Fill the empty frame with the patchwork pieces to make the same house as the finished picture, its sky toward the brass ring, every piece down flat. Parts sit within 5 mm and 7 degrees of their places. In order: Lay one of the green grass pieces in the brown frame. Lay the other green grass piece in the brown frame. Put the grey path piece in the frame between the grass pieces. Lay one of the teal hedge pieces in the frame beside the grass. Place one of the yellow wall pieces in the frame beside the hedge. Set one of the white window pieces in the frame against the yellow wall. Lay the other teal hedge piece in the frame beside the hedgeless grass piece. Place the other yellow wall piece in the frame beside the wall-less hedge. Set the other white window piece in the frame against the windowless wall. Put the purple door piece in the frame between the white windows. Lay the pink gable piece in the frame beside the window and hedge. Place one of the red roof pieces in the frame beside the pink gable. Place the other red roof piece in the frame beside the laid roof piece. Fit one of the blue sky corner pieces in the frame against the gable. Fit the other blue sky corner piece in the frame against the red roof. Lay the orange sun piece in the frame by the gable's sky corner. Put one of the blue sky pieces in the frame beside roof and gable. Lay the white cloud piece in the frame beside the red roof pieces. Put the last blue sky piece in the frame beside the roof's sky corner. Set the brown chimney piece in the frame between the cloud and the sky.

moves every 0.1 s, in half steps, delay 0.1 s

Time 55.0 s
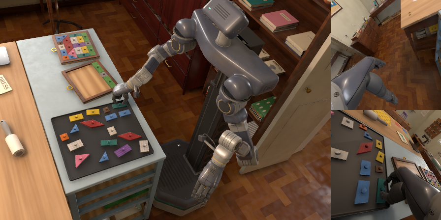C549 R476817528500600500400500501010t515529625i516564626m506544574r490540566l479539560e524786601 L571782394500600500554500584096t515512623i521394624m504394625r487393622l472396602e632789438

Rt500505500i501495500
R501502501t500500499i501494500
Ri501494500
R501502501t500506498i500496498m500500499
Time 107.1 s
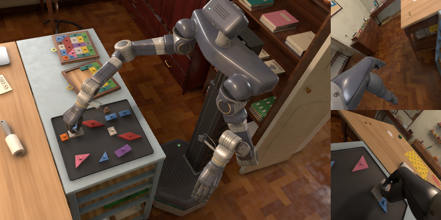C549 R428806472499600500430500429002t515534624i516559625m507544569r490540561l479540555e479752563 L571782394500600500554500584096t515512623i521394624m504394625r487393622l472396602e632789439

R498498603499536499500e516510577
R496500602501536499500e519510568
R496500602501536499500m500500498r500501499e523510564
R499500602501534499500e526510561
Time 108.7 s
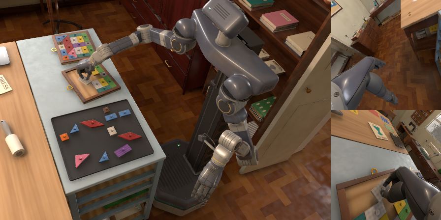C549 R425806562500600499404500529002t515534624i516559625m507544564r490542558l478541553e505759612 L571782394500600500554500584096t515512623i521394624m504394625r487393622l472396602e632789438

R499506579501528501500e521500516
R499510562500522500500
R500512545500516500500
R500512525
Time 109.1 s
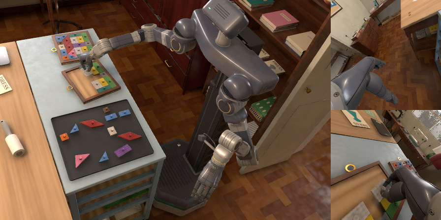C549 R424807579500600500412500548002t515534624i516559625m507544564r490542558l478541553e510760616 L571782394500600500554500584096t515512623i521394624m504394625r487393622l472396602e632789438

R500510511501504499500
hold
hold
hold
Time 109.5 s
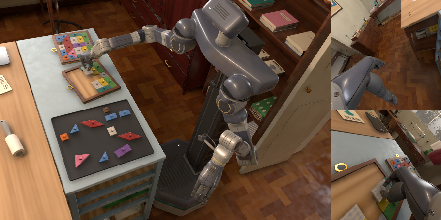C549 R424809583501600500415501552002t515534624i516559625m507544564r490542558l478541553e511761616 L571782394500600500554500584096t515512623i521394624m504394625r487393622l472396602e632789438

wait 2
R503498497
hold
Rt502506498r500501499l500500499
hold
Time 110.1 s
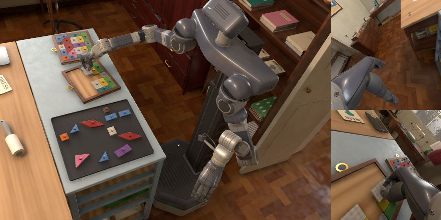C549 R424809583501600500415500552002t515534624i516559625m507544564r490542558l478541553e511761616 L571782394500600500554500584096t515512623i521394624m504394625r487393622l472396602e632789438

hold
hold
hold
hold
R501508501499496501500
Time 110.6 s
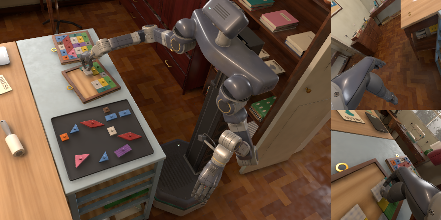C549 R424809583501600500415500552002t516534624i516559625m507544564r490542557l478541552e511761616 L571782394500600500554500584096t515512623i521394624m504394625r487393622l472396602e632789438

R504518501499494501500
R504520501
R501518501
R501516501
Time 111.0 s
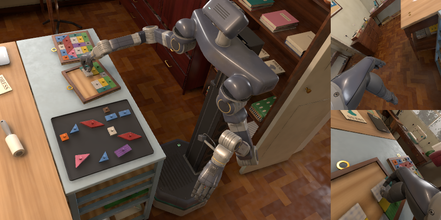C549 R424812583500600500413500550002t516534624i516559625m507544564r490542557l478541552e512763616 L571782394500600500554500584096t515512623i521394624m504394625r487393622l472396602e632789438

R503510500t500507498
R503504506
R504502510
R503502509
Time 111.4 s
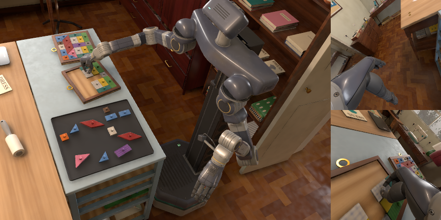C549 R424815583500600500413500550002t516534624i516559625m507544564r490542557l478541552e513764615 L571782394500600500554500584096t515512623i521394624m504394625r487393622l472396602e632789438

hold
hold
hold
Rt499505499i500495499
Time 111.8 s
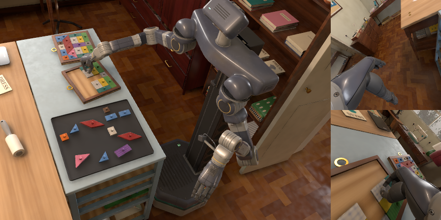C549 R424815584500600500413500550002t516534624i516558625m507544564r490542557l478541552e513764615 L571782394500600500554500584096t515512623i521394624m504394625r487393622l472396602e632789438

R503498503t500502500i500498500
Rt500499500i500501500
R501496501t500498500i500502500
R503490500t500497500i500503500e496490504
R503482497500498500500t500497500i500504500
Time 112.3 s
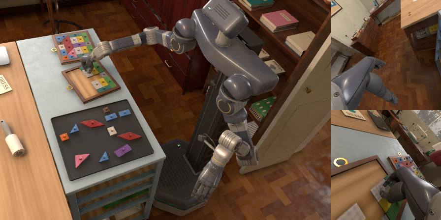C549 R424815584500600500413500550005t516532624i516560626m507544564r490542557l478541552e513764616 L571782394500600500554500584096t515512623i521394624m504394625r487393622l472396602e632789438

R509472486500496500500i499504500m500500502r500500502l500500502
R514464472500494500500t499499500m500500504l500499503
R525464451500488500500t499499500r500498506
R535470430500484500500m500498505l501498503e492494497
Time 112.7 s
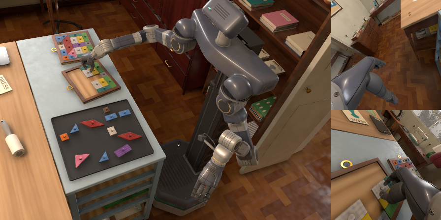C549 R426809580500600500412500547010t516529624i515564626m507544567r490542559l478540554e513762617 L571782395500600500554500584096t515512623i521394624m504394625r487393622l472396602e632789438

R545482414500480500500m500498504r499500503l501499503e486498491
R546490407500478500500m499499504r500500502l501499503e483504486
R548496406500478500500r500500502e479508479
R549498404500478500500l500500502e475508474
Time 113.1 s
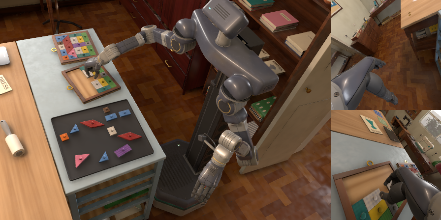C549 R435805561500600500405500533009t515529624i515565626m506542572r490541564l479539558e510762615 L571782394500600500554500584096t515512623i521394624m504394625r487393622l472396602e632789438

R548500403500478500500m500501501r500500502e471508470
R549500404500478500500m500501501e468508464
R549498404499478499500m500501501e466508460
R549498404499478499500m500501501e464506454
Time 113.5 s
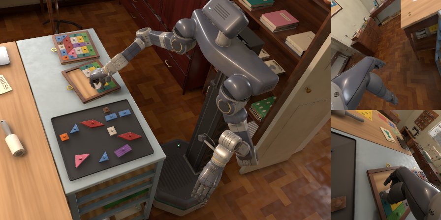C549 R446805540500600500401500517010t515529624i515565626m506543573r490541566l479539559e504763609 L571782394500600500554500584096t515512623i521394624m504394625r487393622l472396602e632789438

R548500406500478500500e461506449
R548500406500478500500e461506443
R549500404500478500500e462506439
R548498403499478501500e464504435
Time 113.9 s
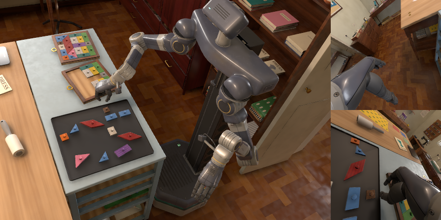C549 R456805518500600501400500500010t515529624i515565626m506543574r490541566l479539559e496765598 L571782394500600500554500584096t515512623i521394624m504394625r487393622l472396602e632789438

R548498406499478499500e467502429
R548498406499478499500e470500426
R548500406500478500500e474500422
R548498406499478501500e478498418
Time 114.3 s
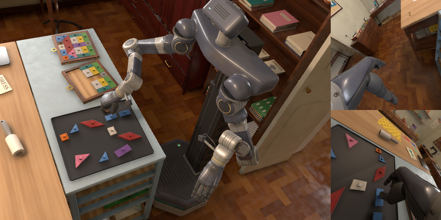C549 R466805497500600500401500483010t515529624i515565626m506543574r490541566l479539559e488765582 L571782394500600500554500584096t515512623i521394624m504394625r487393622l472396602e632789438

R546498407499478501500e482496419
R546500407500478500500e488494416
R548500406499478499500e492492415
R549502407499478499500e498492418
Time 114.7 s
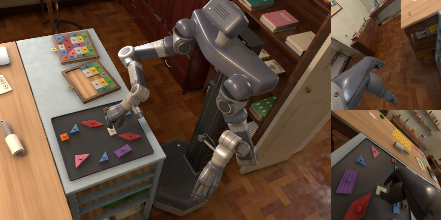C549 R476805476500600501406500467010t515529624i515565626m506543574r490541566l479539559e484764564 L571782394500600500554500584096t515512623i521394624m504394625r487393622l472396602e632789438

R543508416499480501500e505494425
R536512428499484501500e509496438
R527518448497488500500
R519522465499490499500
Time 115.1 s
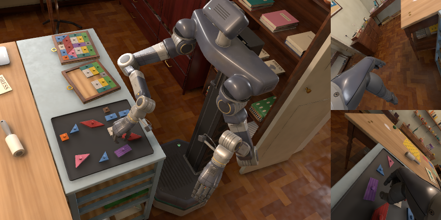C549 R485808458500600501411500454010t515529624i515565626m506543574r490541566l479539559e485763547 L571782394500600500554500584096t515512623i521394624m504394625r487393622l472396602e632789438

R510520485
R503514497
R501506501499500501500
hold
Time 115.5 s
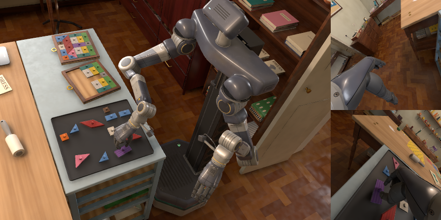C549 R486812454500600500413500452010t515529624i515565626m506543574r490541566l479539559e486764543 L571782394500600500554500584096t515512623i521394624m504394625r487393622l472396602e632789439

hold
hold
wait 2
R500500506
hold
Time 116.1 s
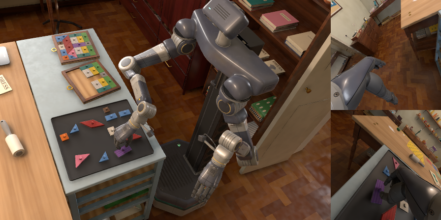C549 R487812454500600500413500452010t515529624i515565626m506543574r490541566l479539559e487764543 L571782394500600500554500584096t515512623i521394624m504394625r487393622l472396602e632789439

hold
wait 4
R501512501
R501524501
R503524503
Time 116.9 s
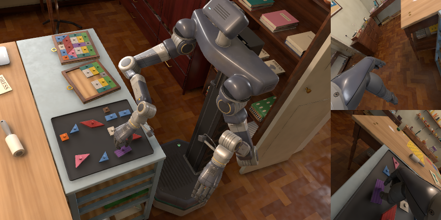C549 R486813455500600500413500452010t515529624i515565626m506543574r490541566l479539559e487765543 L571782394500600500554500584096t515512623i521394624m504394625r487393622l472396602e632789439

R501516504t500504500i501495500
R500510503t500505500i501494500
R500506503t500505500i501494500
R501502501t499505500i500494500
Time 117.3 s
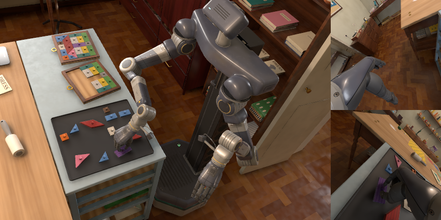C549 R487817455500600500413500451005t515532625i516561626m506544574r490541566l479539559e488767544 L571782394500600500554500584096t515512623i521394624m504394625r487393622l472396602e632789439

Rt499500500i500494500
Rt500502499i500496499
Rt501507498i501493497m500500499r500500499
R501494504t501510497i501492496m500500497r500500497l501500497e494492500
